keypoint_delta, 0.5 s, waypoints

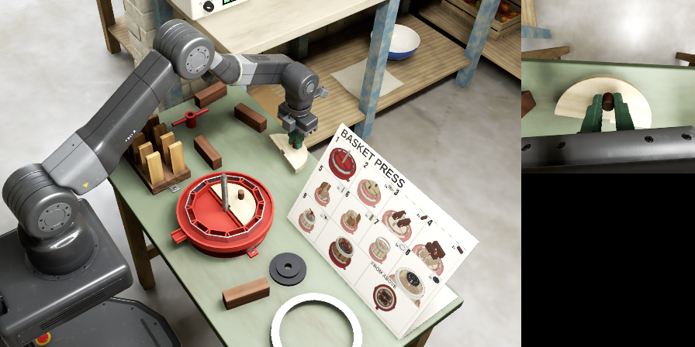R 113 1165 1152, 0 100 0, 68 0 -73, 15. Base. Camera 1210, 1 75 66, 100 -1 0

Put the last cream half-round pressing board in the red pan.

R452431445521501494481500506 B500500500
